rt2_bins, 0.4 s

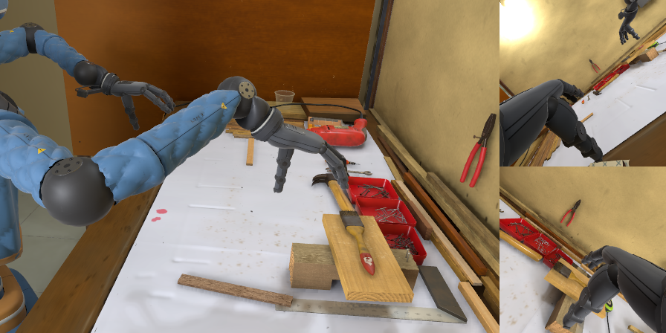R 538 -650 192, 18 -16 -97, 73 -64 24, 96, tips 16 -13 122, 29 106 123, 6 107 125, -18 107 121. L 549 -58 153, 35 -42 -84, -54 64 -54, 96, tips 17 13 122, 29 -106 123, 6 -107 124, -18 -107 121. Camera -58 -1086 553, 64 64 -42, 73 -68 6

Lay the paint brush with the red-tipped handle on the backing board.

1 128 128 128 128 128 128 0 128 128 128 128 128 128 128 128 128 128 128 128 128 128 128 128 128 128 0 128 128 128 128 128 128 128 128 128 128 128 128
